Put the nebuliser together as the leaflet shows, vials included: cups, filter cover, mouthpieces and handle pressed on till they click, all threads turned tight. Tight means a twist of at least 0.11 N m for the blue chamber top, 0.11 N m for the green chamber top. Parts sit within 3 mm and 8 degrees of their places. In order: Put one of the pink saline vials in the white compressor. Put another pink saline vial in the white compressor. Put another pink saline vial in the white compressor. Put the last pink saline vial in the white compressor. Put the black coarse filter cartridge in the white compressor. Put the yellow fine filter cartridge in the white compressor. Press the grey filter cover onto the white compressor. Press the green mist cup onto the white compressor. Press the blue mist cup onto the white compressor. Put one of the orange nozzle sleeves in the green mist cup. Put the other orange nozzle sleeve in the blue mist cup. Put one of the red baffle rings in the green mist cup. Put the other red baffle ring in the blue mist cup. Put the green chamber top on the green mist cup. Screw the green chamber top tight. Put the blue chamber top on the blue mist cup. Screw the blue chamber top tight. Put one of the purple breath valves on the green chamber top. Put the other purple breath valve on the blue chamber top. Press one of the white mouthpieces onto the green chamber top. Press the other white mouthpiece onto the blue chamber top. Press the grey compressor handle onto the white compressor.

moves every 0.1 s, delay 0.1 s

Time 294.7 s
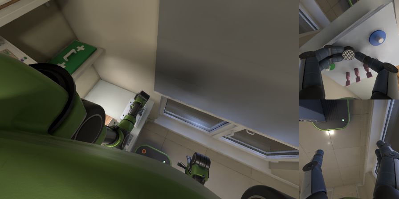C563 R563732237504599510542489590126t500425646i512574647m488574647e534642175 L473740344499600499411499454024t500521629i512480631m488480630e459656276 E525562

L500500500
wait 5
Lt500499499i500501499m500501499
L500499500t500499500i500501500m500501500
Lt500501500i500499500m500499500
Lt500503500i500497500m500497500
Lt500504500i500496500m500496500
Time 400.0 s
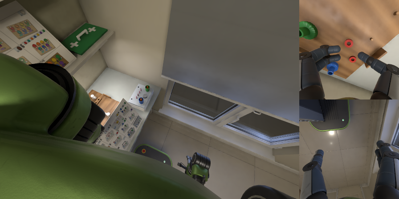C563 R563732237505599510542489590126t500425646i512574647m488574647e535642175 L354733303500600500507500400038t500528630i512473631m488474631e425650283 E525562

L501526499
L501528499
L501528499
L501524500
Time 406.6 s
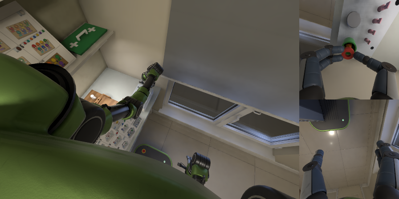C563 R562732237504599510542489590126t500425646i512574647m488574647e534642175 L496710394500600500403499522020t500518629i512481631m488480631e476643312 E525562

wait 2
L499500499
L498501499
L498503499500500501500
L498505499
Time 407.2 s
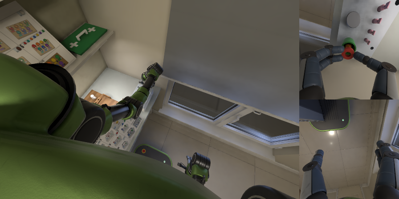C563 R562732237504599510542489590126t500425646i512574647m488574647e534642175 L495710394499600500403499522020t500518629i512481631m488480631e476643312 E525562

L499506499
L499506499
L500506499
L500505499
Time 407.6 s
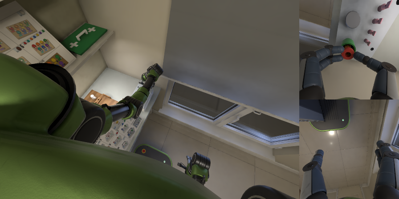C563 R562732237504599510542489590126t500425646i512574647m488574647e534642175 L495712394499600500403499522020t500518629i512482630m488480630e476643313 E525562

L500505499
L500504499t500498499i500502499m500502499
Lt500498500
Lt500502502i500501501m500502501
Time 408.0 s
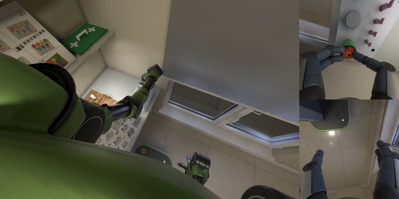C563 R562732237504599510542489590126t500425646i512574647m488574647e534642175 L495714393499600500403499522016t500516628i512483630m488482630e477643313 E525562

Lt500500501m500501500
Li500501500
Lt500498499m500501499
Li500501499m500501500
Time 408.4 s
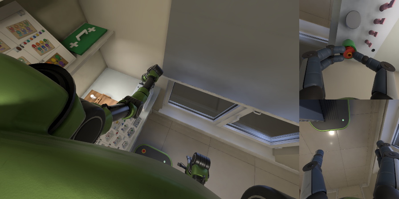C563 R562732237504599510542489590126t500425646i512574647m488574647e534642175 L495714393499600500403499523016t500516629i512484630m488482630e477643313 E525562

hold
L499499500t500501500i500499500m500499500
Lt500506500i500495500m500497500
Lt500509501i500493500m500495500
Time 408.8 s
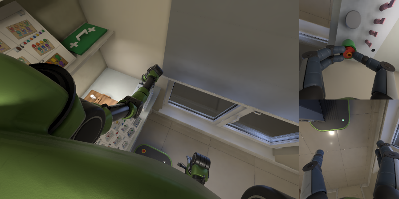C563 R562732237504599510542489590126t500425646i512574647m488574647e534642175 L495714394499600500403499522018t500517629i512483630m488481630e477643313 E525562

Lm500495500
hold
hold
hold
hold
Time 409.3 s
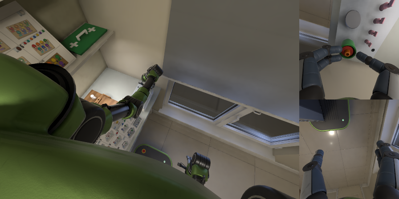C563 R562732237504599510542489590126t500425646i512574647m488574647e534642175 L495714394499600500403499522031t500524630i512477630m488476630e477643313 E525562

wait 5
L500490499t500504500i500496500m500497500
L498481499
L490472499m500497500
L479470498
L460475498500499500500
